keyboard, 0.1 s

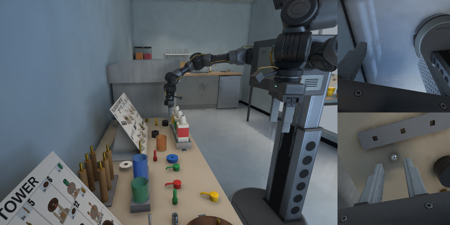R 8 430 1369, 0 100 0, 10 0 -100, 30. L 322 185 501, 0 100 0, 19 0 98, 78. Base. Camera 486, 0 29 96, 100 1 0

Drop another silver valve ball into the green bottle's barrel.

R> f12 s1
